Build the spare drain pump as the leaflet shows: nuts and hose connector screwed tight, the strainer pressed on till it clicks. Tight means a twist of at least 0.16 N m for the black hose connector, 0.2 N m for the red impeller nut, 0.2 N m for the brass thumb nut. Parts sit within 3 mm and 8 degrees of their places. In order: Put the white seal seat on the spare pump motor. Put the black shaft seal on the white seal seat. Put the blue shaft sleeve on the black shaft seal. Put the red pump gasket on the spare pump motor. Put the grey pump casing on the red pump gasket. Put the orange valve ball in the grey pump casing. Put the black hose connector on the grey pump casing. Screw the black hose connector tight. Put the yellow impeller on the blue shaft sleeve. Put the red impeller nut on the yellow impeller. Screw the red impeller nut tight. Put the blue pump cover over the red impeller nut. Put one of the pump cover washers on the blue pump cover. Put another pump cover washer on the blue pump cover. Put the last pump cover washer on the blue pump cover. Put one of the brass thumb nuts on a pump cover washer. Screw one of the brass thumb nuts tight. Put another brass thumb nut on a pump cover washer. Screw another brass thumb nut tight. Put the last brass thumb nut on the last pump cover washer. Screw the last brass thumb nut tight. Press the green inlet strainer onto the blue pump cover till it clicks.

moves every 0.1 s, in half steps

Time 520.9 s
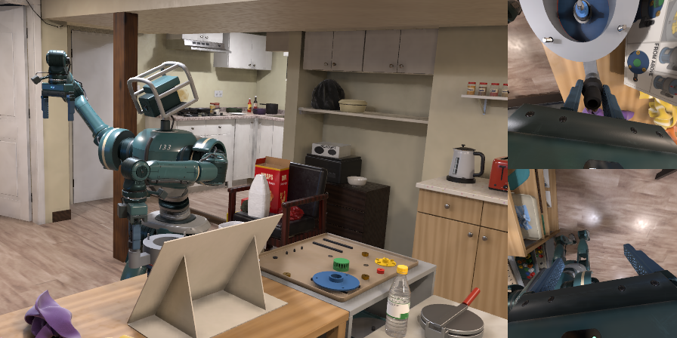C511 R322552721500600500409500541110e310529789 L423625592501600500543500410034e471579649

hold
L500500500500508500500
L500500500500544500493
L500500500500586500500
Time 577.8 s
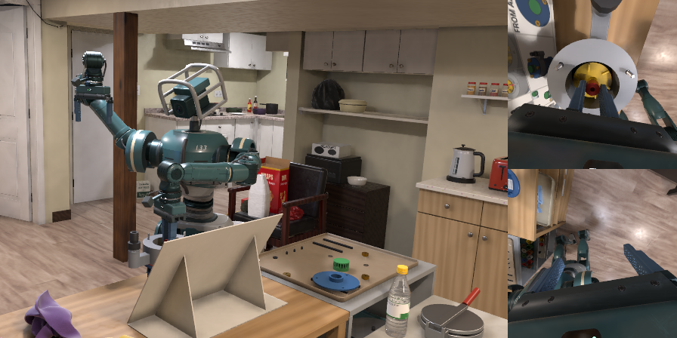C511 R358552709500600499402500521110e333529773 L444630613501600501444500583024e496582666

L495506497498608501500
L495506497498608501500
L494506499498608501500
L494506499498608501500
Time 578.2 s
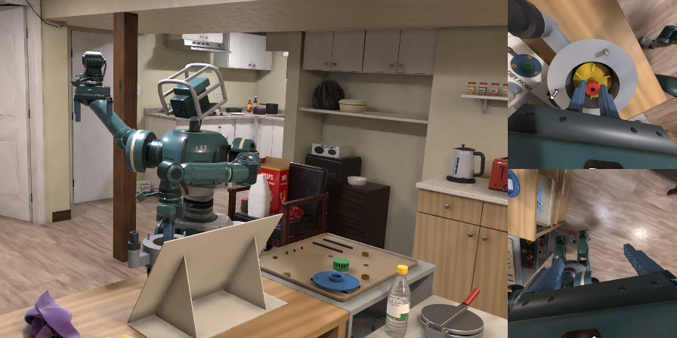C511 R358552709500600499402500521110e333529773 L444630613501600500519499598024e496581666

L494506499500608502500
L494506499500608502500
L494506500500608502500
L494506500500608502500
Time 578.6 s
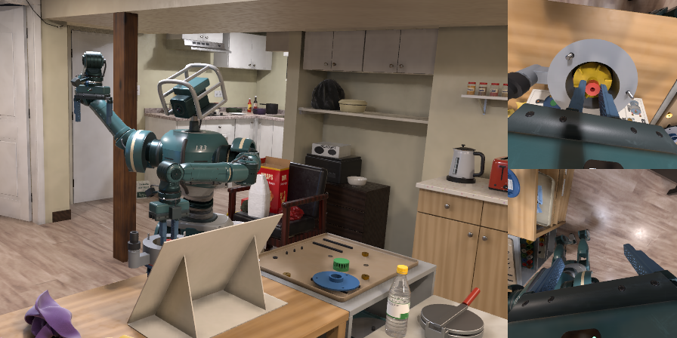C511 R358552709500600499402500521110e333529773 L444630613501600500583499556024e496581666

L494506500500608502500
L496506501500608502500
L496506501500608502500
L496506501500608502500
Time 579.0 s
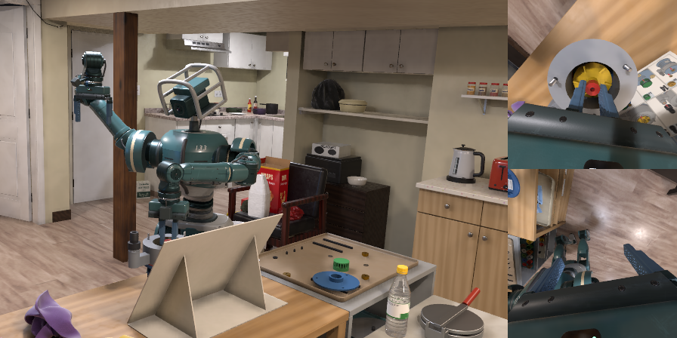C511 R358552709500600499402500521110e333529773 L444630613501600500598499481024e496581666

L496506501500600502500
L498506501500564500500
L498506501500526500500
hold
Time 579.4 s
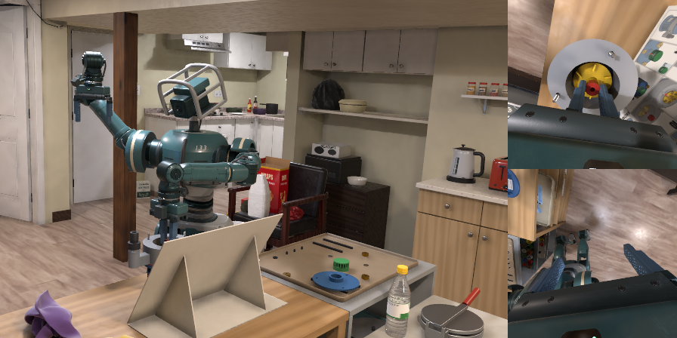C511 R358552709500600499402500521110e333529773 L444630613500600500584500445024e496581666

hold
L500506502500500500514
L501506502500492500511
L501504502500456500500
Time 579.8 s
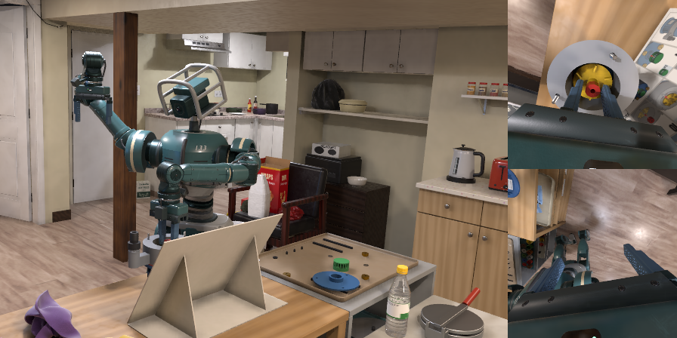C511 R358552709500600499402500521110e333529773 L444631613501600500587500450035e497582666

L500500500500416500500
L500498500500394502500
L500500500500390502500
L500500500502390500500
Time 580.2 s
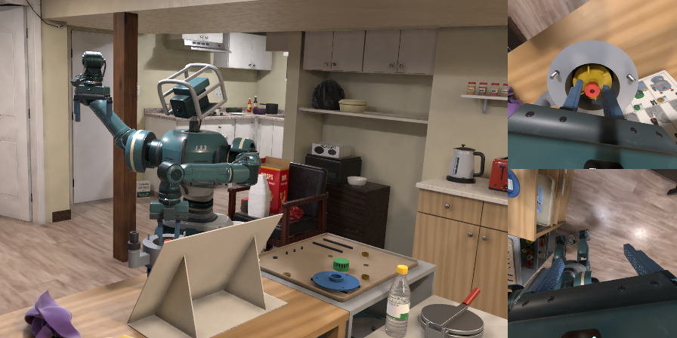C511 R358552709500600499402500521110e333529773 L444630613500600500597500525035e497582666

L500500500502392500500
L500500500500392500500
L500500500500390500500
L500500500502390500500
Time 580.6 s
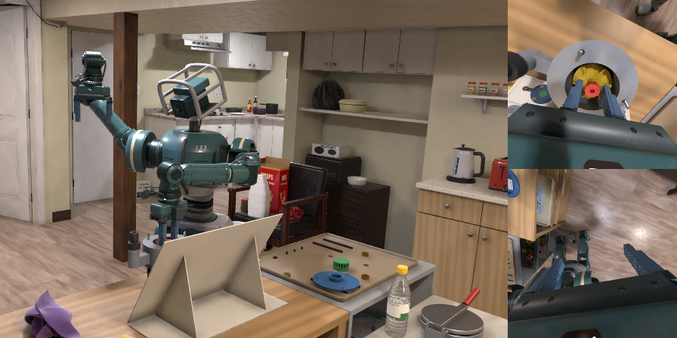C511 R358552709500600499402500521110e333529773 L444630613500600500549500587035e497582666

L500500500502392500500
L500500500500392500500
L500500500500396500500
L500500500500420500500
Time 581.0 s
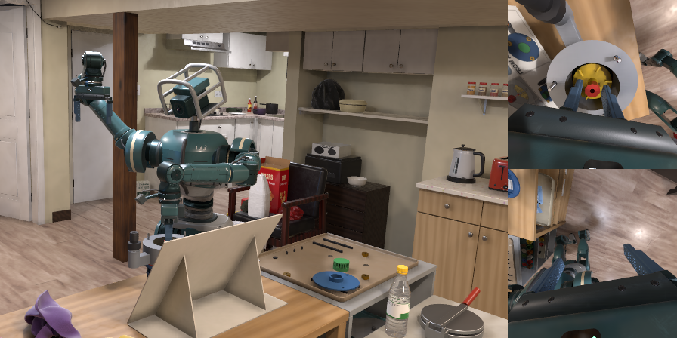C511 R358552709500600499402500521110e333529773 L444630613500600500475500597035e497582666

L500500500500448500500
L500500500500462500500
L500500500500464500500
L500500500500464500500
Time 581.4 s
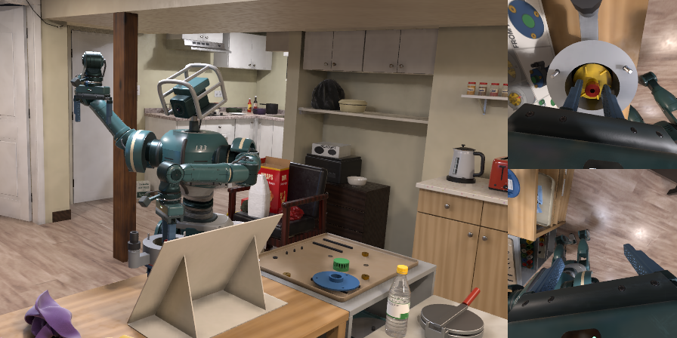C511 R358552709500600499402500521110e333529773 L444630613500600500447500585035e497582666

L500500500500464500500
L500500500500466502500
L500500500500466502500
L500500500500464500500
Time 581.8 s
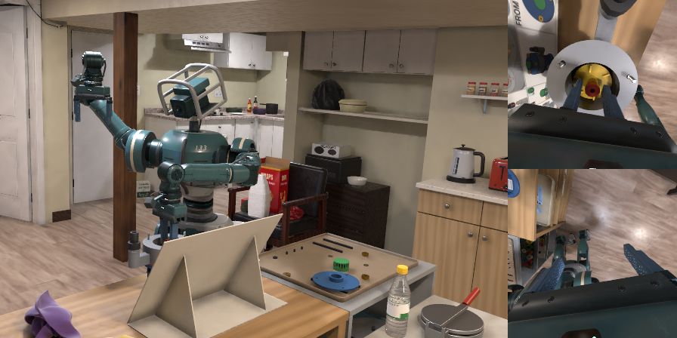C511 R358552709500600499402500521110e333529773 L444630613500600500427500568035e497582666

L500500500500464500500
L500500500500464500500
L500500500502460500500
L500500500502434500500
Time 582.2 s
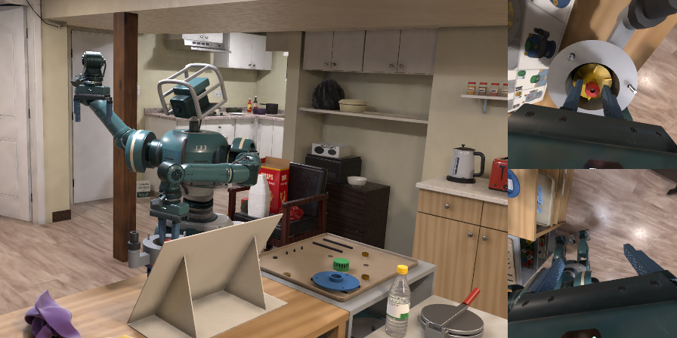C511 R358552709500600499402500521110e333529773 L444630613500600500410500543035e497582666

L500500500500408500500
L500500500500394500500
L500500500502392500500
L500500500502390500500
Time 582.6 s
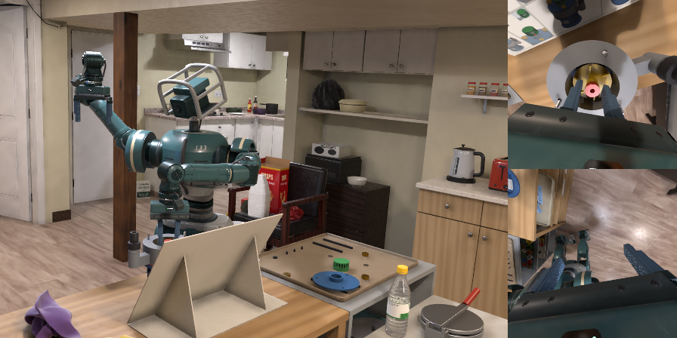C511 R358552709500600499402500521110e333529773 L444630613500600500406500467035e497582666

L500500500500392500500
L500500500500392500500
L500500500502390500500
L500500500502390500500
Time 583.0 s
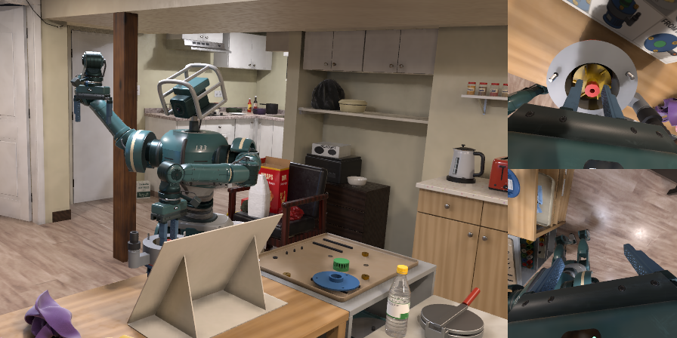C511 R358552709500600499402500521110e333529773 L444630613500600500459500409035e497582666

L500500502502392500500
L500500502500392500500
L500500500500398500500
L500500498500436500500
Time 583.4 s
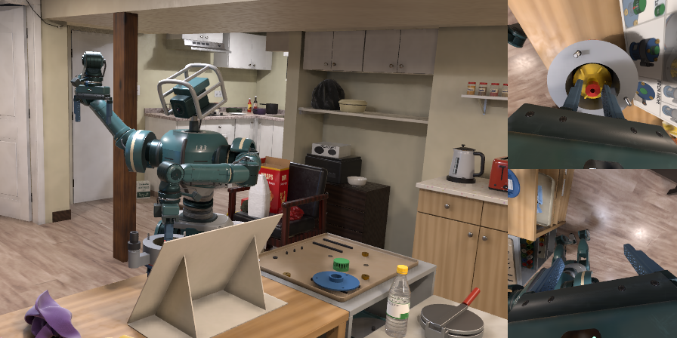C511 R358552709500600499402500521110e333529773 L444630613500600499531499405035e497582666

L500500500500476500500
hold
L500500500500500500481
hold
